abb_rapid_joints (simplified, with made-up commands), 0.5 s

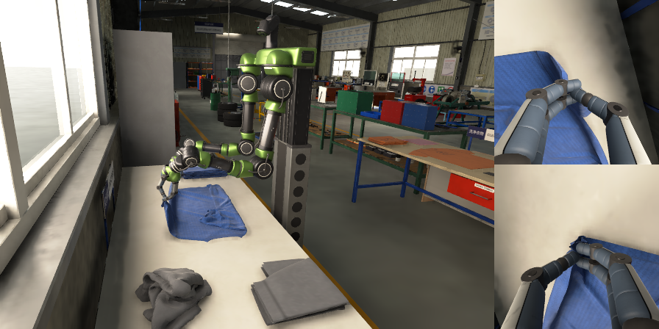R joints 17 -6 102 29 -54 137, 514 -305 71, 18 0 -98, -94 -28 -17, 0, tips 0 -5 140, 12 8 144, -12 6 144. L joints 5 4 105 27 -63 136, 596 215 166, 27 0 -96, 80 -55 22, 0, tips 0 -1 139, 12 -2 143, -12 -3 144. Torso joints 718. Base. Camera 660 1651 746, -29 -92 -28, -96 29 3
T_ROB_R: MoveAbsJ [17.5,-6.1,101.8,29.0,-53.9,136.7], v10, fine, tool0;
T_ROB_R: g_MoveTo 0.0;
T_ROB_R: Set_thumb [0.0,-4.5,140.5];
T_ROB_R: Set_index [11.5,8.0,144.3];
T_ROB_R: Set_middle [-11.5,5.9,143.5];
T_ROB_L: MoveAbsJ [4.6,3.9,105.4,27.3,-63.0,136.4], v10, fine, tool0;
T_ROB_L: g_MoveTo 0.0;
T_ROB_L: Set_thumb [0.0,-0.7,138.8];
T_ROB_L: Set_index [11.5,-2.0,142.6];
T_ROB_L: Set_middle [-11.5,-2.7,143.5];
Set_torso [717.8];
Set_base [0.0,0.0,0.0];

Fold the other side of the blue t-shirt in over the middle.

T_ROB_R: MoveAbsJ [19.4,-9.6,105.2,33.3,-53.9,131.2], v40, fine, tool0;
T_ROB_R: Set_thumb [0.0,15.1,128.5];
T_ROB_R: Set_index [11.5,-10.6,135.2];
T_ROB_R: Set_middle [-11.5,-10.2,134.7];
T_ROB_L: MoveAbsJ [5.7,-7.4,119.5,29.0,-62.1,134.8], v150, fine, tool0;
T_ROB_L: Set_thumb [0.0,-16.2,128.5];
T_ROB_L: Set_index [11.5,12.3,134.7];
T_ROB_L: Set_middle [-11.5,13.9,134.3];
Set_base [0.1,0.0,0.0];
